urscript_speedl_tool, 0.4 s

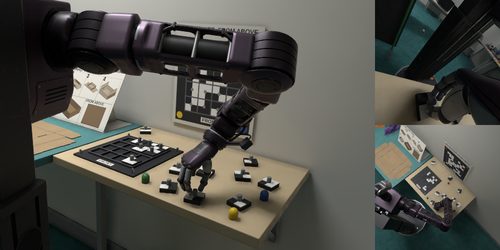R 42 372 711, 0 100 1, -89 0 -46, 17, tips 13 25 104, 20 55 105, 5 55 105, -8 34 55, -18 33 50. Base. Camera 404, 2 28 96, 100 -6 0

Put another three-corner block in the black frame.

speedl(in_tool([0.000, 0.002, 0.003, 0.00, 0.00, 0.00]), a=5)
rq_move(226)
set_thumb([0.000, 0.012, 0.001])
set_index([0.000, -0.012, 0.000])
set_middle([0.000, -0.011, 0.001])
set_ring([0.000, 0.000, 0.000])
set_little([0.002, 0.000, 0.001])
set_base([0.000, 0.000, 0.000])
